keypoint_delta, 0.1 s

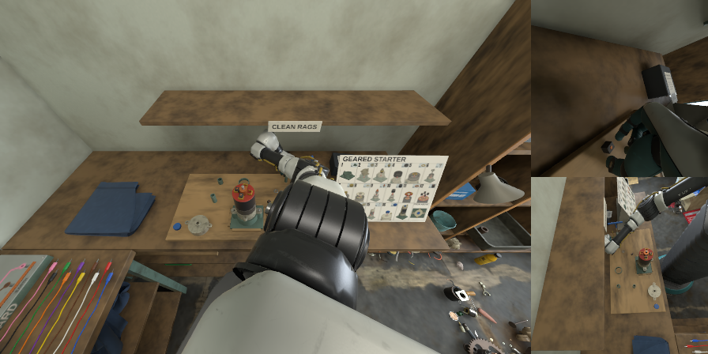R 103 683 617, 6 93 -35, 88 12 46, 14, tips 15 26 125, 15 67 126, 6 44 74, -10 41 66, -21 39 59. Base. Head -65 49. Camera 735, 0 76 65, 100 0 0

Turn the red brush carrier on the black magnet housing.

R500514500504501501496500497t500500500i500500500m500499499r500500500l500500500 B500500500
